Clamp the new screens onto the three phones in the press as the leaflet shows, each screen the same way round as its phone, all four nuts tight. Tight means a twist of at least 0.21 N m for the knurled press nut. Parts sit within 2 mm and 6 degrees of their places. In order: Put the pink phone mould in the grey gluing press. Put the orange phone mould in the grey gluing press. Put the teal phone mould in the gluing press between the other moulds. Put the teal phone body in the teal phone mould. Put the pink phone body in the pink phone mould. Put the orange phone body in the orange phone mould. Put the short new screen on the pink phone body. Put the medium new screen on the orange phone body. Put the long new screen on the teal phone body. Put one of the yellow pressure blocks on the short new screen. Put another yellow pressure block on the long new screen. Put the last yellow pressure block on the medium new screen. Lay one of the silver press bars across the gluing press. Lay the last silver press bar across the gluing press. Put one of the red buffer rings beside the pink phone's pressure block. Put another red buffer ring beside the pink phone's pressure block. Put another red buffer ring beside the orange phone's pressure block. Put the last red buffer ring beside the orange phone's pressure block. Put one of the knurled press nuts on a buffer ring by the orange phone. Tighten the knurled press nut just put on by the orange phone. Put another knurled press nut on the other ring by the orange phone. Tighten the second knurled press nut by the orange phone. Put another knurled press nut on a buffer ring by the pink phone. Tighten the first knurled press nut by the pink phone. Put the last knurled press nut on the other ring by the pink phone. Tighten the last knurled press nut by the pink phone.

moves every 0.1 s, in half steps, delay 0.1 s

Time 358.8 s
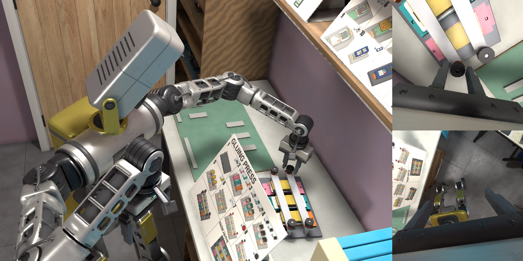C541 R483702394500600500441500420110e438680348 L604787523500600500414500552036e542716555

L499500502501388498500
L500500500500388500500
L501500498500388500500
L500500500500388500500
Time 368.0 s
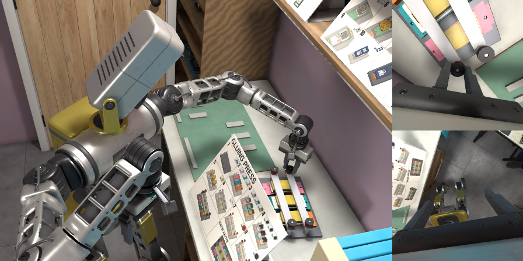C541 R483702394500600500441501420110e439681348 L604787523500600500429500571029e542716555

L500500500500614500500
L500498500500614500500
L500498500500598500510
L500498500500520500507
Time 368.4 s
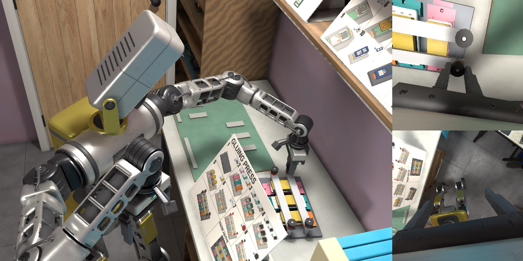C541 R483702394500600500441500420110e438681348 L604787523500600500505500600029e542716555

L500500500500436500500
L500502500500394500500
L500502500500388500500
L500500500500388500500
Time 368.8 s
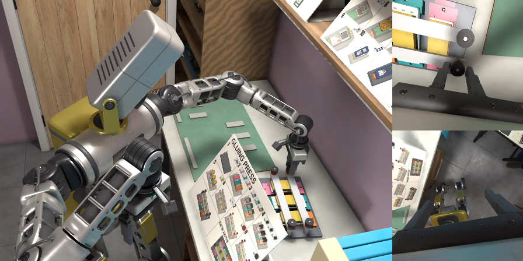C541 R483702394500600500441501420110e438681348 L604787523501600500481500598036e542716555

L498500499500388500500
L500500500500386500500
L500500500500386500500
L500500500500388500500
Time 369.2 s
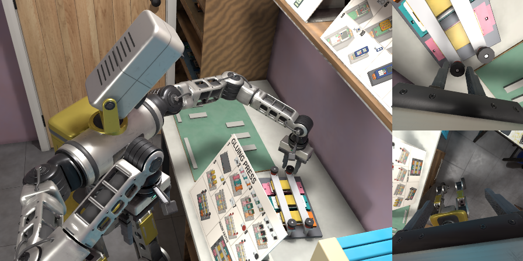C541 R483702394500600500441501420110e438681348 L604787523500600500414500551036e542716555

L500500500500388500500
L500500500500388500500
L500500500500388500500
L499500502500388500500
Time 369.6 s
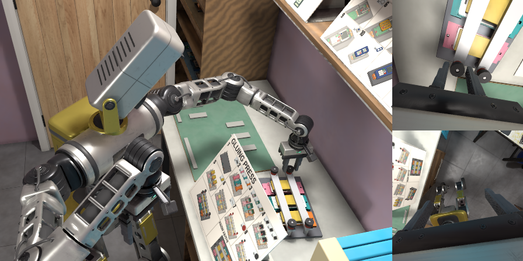C541 R483702394500600500441501420110e438681348 L604787523500600500404500471036e542717555

L499500502500386500500
L500500500500386500500
L500500500500388500500
L500500500500388500500
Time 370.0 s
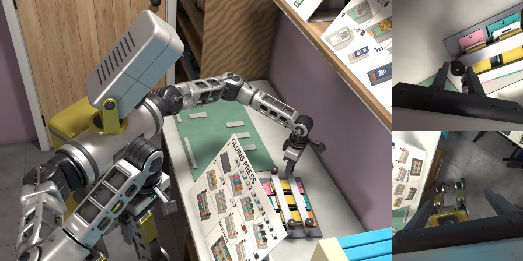C541 R483702394500600500441501420110e439681348 L604787523500600500458500409036e541717555

L500500500500388500500
L500500500502388501500
L500500500502388501500
L500500500500388500500
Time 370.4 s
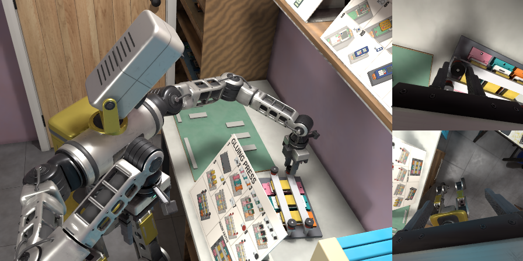C541 R483702394500600500441501420110e439681348 L604787523500600500539500408036e541718555

L500500500500388500500
L500500500500386500500
L501500498500394500500
L501500498500434500500
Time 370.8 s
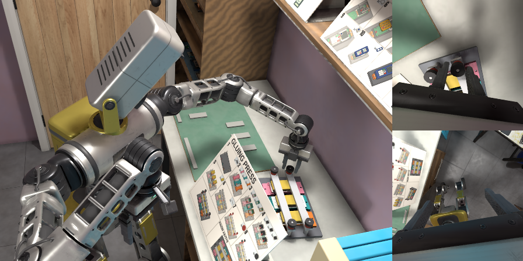C541 R483702394500600500441501420110e438681348 L604787523500600500595500467036e541718555

L500500500500476500500
hold
hold
L500500500500548500489
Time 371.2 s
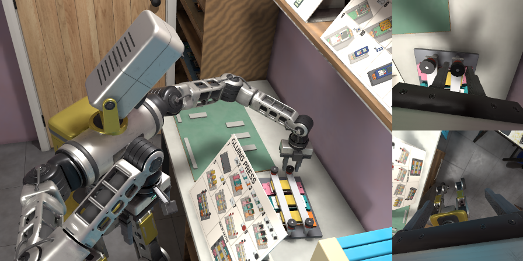C541 R483702394500600500441501420110e439681348 L604787523500600500600500497036e541718555

L500500500500594500500
L500500500500610500500
L500500500500612500500
L500500500500614500500
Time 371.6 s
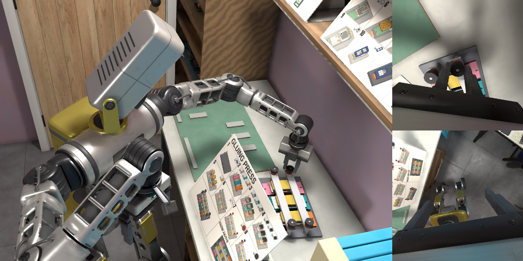C541 R483702394500600500441500420110e439681348 L604787523500600500584500446029e541718555

L500500500500612500500
L500500500500612500500
L500500500500614500500
L500500500500614500500
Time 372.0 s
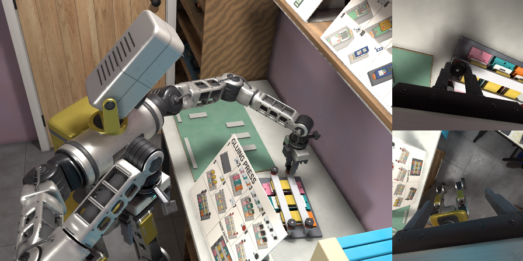C541 R483702394500600500441500420110e439681348 L604787523500600500516500401029e541718555

L500500500500612500500
L500500500500612500500
L500498500500612500500
L500498500500612500500
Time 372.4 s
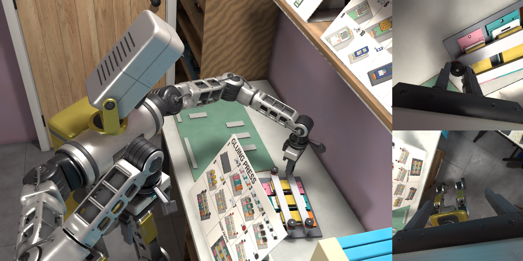C541 R483702394500600500441501420110e439681348 L604787523500600500437500422029e541717555

L500498500500614500500
L500498500500614500500
L500498500500612500500
L500498500500612500500
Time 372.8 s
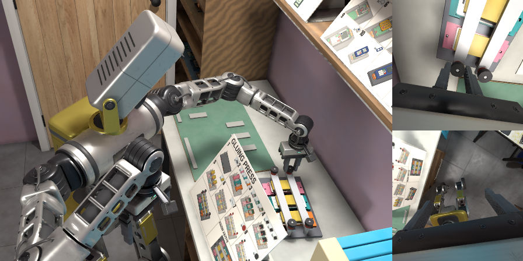C541 R483702394500600500441500420110e439681348 L604787523500600500400500495029e542717555

L500498500500612500500
L500498500500612500500
L500498500500614500500
L500498500500614500500
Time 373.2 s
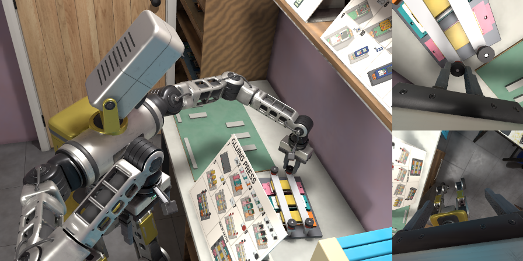C541 R483702394500600500441500420110e439681348 L604787523500600500429500570029e541716555

L500498500500612500500
L500498500500612500500
L500498500500598500510
L500498500500526500507
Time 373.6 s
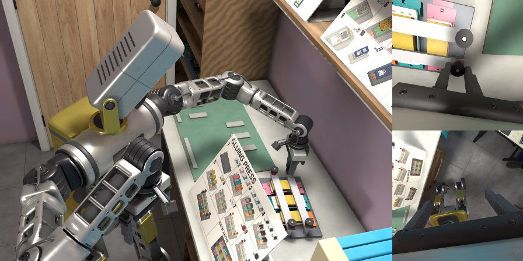C541 R483702394500600500441500420110e439681348 L604787523500600500505500600029e542716555

L500498500500446500500
L498500499499406502500
L498502499499400502500
L500502500500400500500
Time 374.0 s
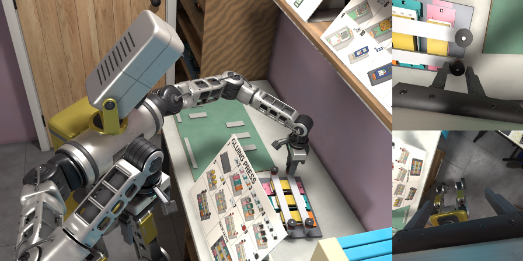C541 R483702394500600500441501420110e439681348 L604787523500600500486500599036e542716555

L500500500500398500500
L500500500500398500500
L500500500500400500500
L500500500500400500500
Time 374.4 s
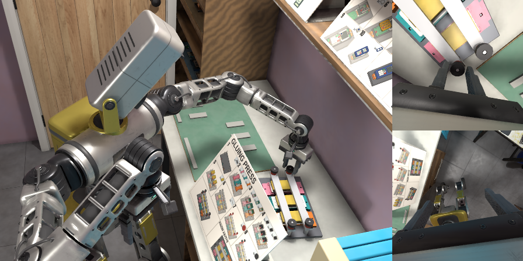C541 R483702394500600500441501420110e438681348 L604787523500600500422500563036e541716555

L500500500500400500500
L500500500500400500500
L500500500500398500500
L500500500500398500500
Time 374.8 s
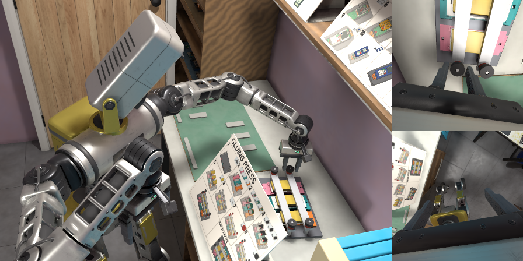C541 R483702394500600500441501420110e438681348 L604787523500600500400500494036e541717555

L500500500500406500500
L500500500500442500500
L500500500500478500500
hold
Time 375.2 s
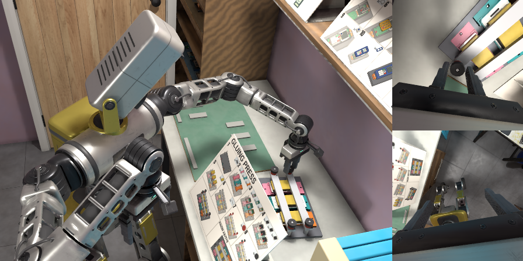C541 R483702394500600500441501420110e438681348 L604787523500600500423500436036e541717555

hold
L500500500500542500489
L500500500500584500500
L500500500500600500500
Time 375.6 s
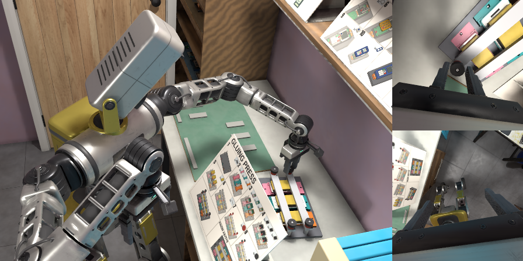C541 R483702394500600500441500420110e438681348 L604787523500600500417500444028e541717555

L500500500500602500500
L500500500500602500500
L500500500500600500500
L500500500500600500500
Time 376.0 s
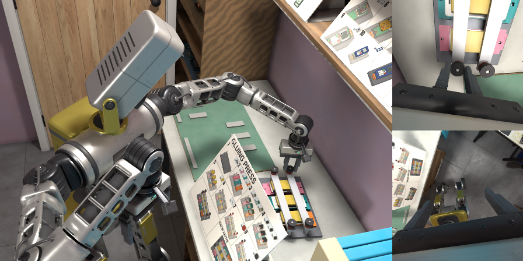C541 R483702394500600500441500420110e439681348 L604787523500600500401500515028e541717555

L500500500500602500500
L500500500500602500500
L500500500500600500500
L500500500500600500500
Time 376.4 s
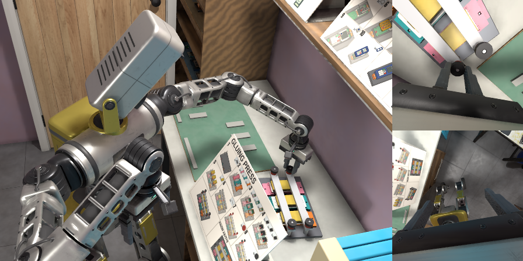C541 R483702394500600500441500420110e438681348 L604787523500600500438500579028e542717555

L500500500500600500500
L500498500500602500500
L500498500500588500510
L500498500500518500507
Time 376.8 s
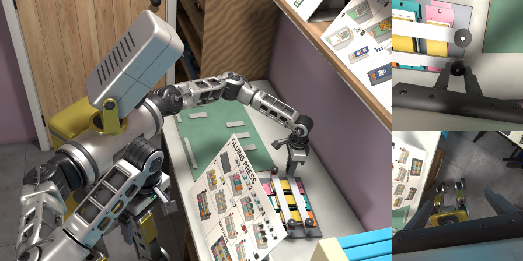C541 R483702394500600500441500420110e438681348 L604787523500600500508500600028e542716555

L500500500500442500500
L500502500500406500500
L500502500500398500500
L500500500500398500500
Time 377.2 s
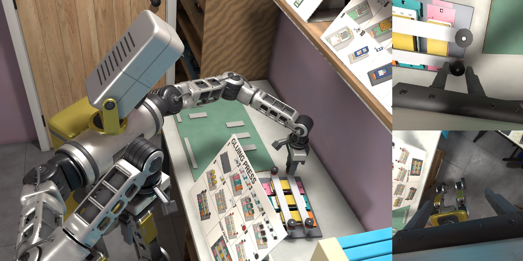C541 R483702394500600500441501420110e438681348 L604787523500600500486500599035e542716555

L500500500500398500500
L500500500500398500500
L500500500500400500500
L500500500500400500500
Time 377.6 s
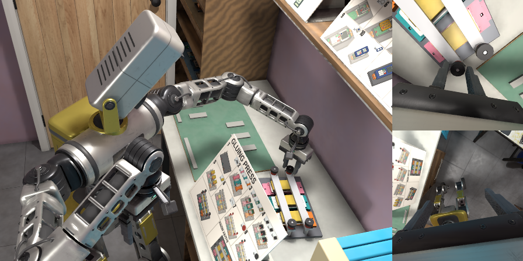C541 R483702394500600500441501420110e438681348 L604787523500600500422500562035e542717555

L500500500500398500500
L500500500500398500500
L499500502500398500500
L499500502500400500500
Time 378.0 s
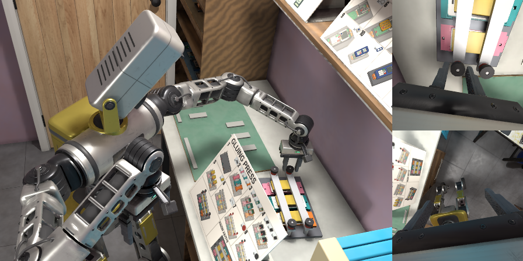C541 R483702394500600500441501420110e438681348 L604787523500600500400500492035e542717555

L500500500500400500500
L501500498500398500500
L500500500500398500500e502492501
L500500500502398501500
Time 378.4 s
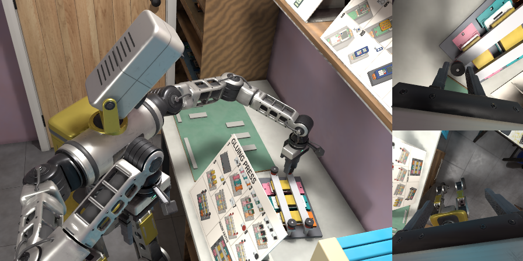C541 R483702394500600500441501420110e438681348 L604787523500600500433500426035e541718555

L500498500502398501500
L498500499500400500500
L500500500501406498500
L500500500500440500500
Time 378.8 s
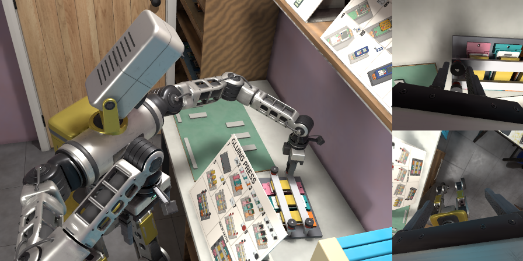C541 R483703394500600500441501420110e438680348 L604787523499600500502500400035e542717555

hold
L500500500500498500500
hold
L500500500500500500486
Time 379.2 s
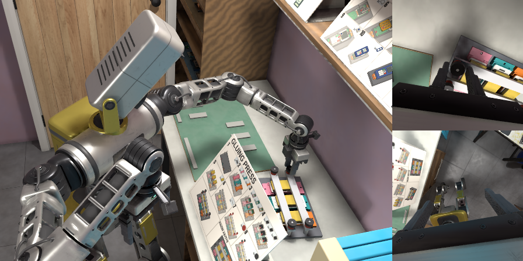C541 R483702394500600500441500420110e438681348 L604787523500600500528500404035e542717555

hold
hold
hold
L500500500500504500491
L500500500500528500500
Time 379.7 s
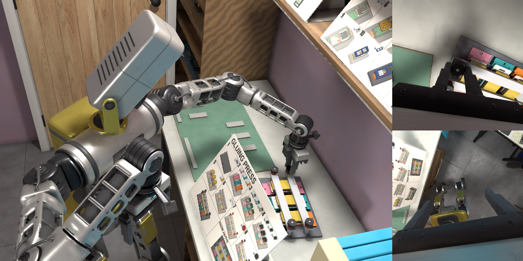C541 R483702394500600500441501420110e438681348 L604787523500600500528500404029e542717555

L500500500500556500500
L500500500500568500500
L500500500500566500500
L500500500500552500500
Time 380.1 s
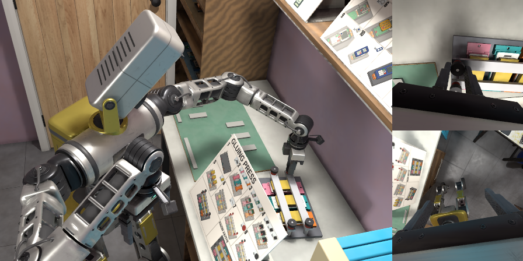C541 R483702394500600500441501420110e438681348 L604787523500600500489500401029e542717555

L500500500500534500500
L500500500500524500500
L500500500500522500504
L500500500500524500500
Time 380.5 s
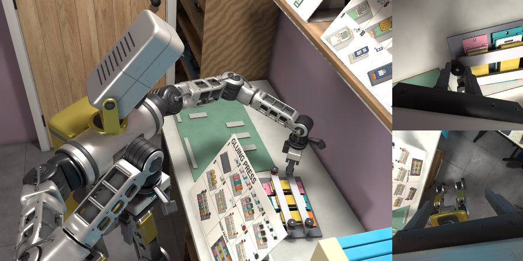C541 R483702394500600500441501420110e438680348 L604787523500600500465500406027e542717555

L500500500500524500500
L500500500500496500500
hold
hold
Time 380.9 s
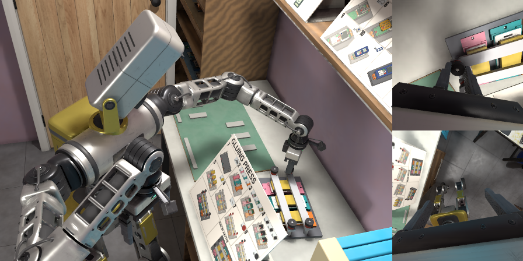C541 R483702394500600500441500420110e438681348 L604787523500600500459500409027e542717555

hold
hold
L500500500500520500500
L500500500500540500500
L500500500500552500500
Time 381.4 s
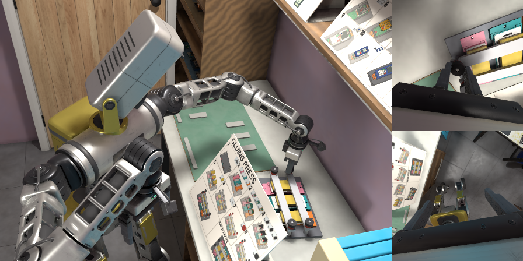C541 R483702394500600500441501420110e438680348 L604787523500600500451500413027e542717555

L500500500500550500500
L500500500500534500500
hold
hold
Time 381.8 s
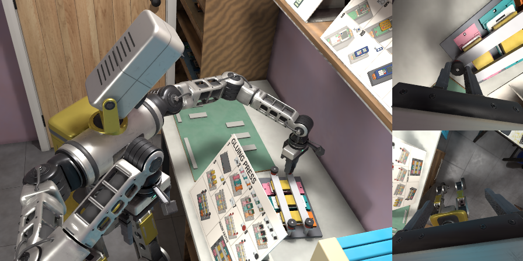C541 R483702394500600500441501420110e438681348 L604787523500600500430500429028e542716555

L500500500500502500510
L500500500500502500509
hold
hold
L500496500
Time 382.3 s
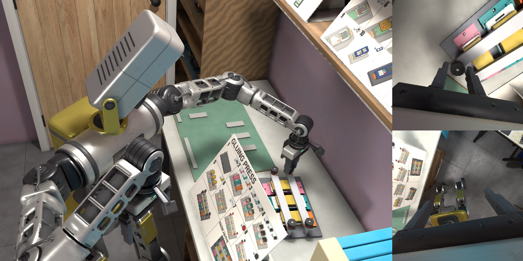C541 R483702394500600500441501420110e438681348 L604787523500600500429500430037e542716555

L500480500
L500456500
L495432503
L487416506
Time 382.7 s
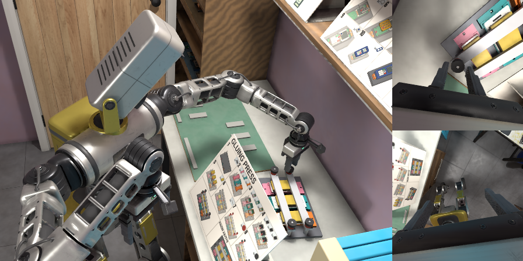C541 R483702394500600500441500420110e438680348 L604783523500600500429500430037e541715556

L470414515
L447422527
L429442537
L419464541
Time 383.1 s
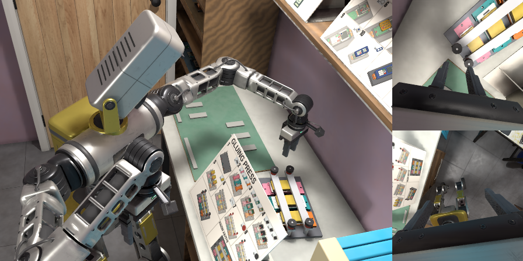C541 R483703394500600500441500420110e439681348 L598765526500600501429501430037e536703563

L424484538
L434494533
L449498525
L465500518
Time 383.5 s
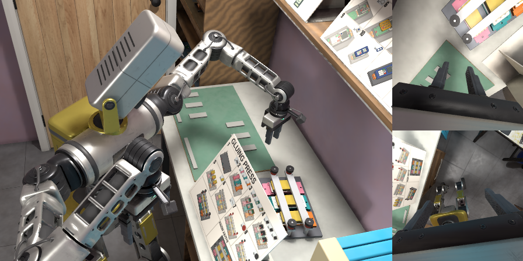C541 R483702394500600500441500420110e438681348 L582760534500600501429501430037e523683570

L482500511
hold
hold
L500502500
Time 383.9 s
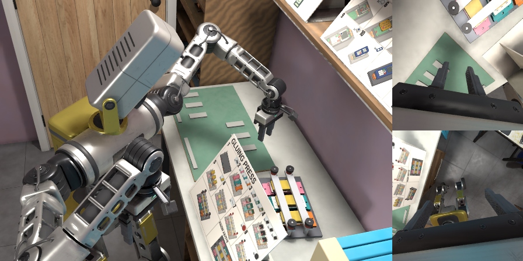C541 R483702394500600500441500420110e439681348 L577759537500600500429500430037e519679571

hold
hold
hold
hold
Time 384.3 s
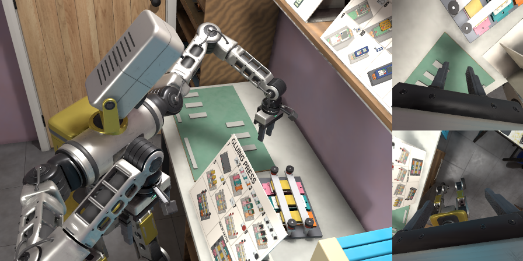C541 R483702394500600500441501420110e438680348 L577760537500600500429500430037e519679571

hold
hold
hold
hold
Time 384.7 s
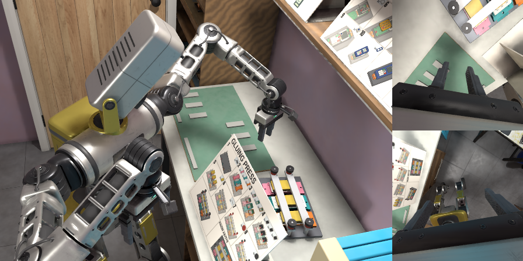C541 R483702394500600500441501420110e438680348 L577760537500600500429500430037e519679571

done
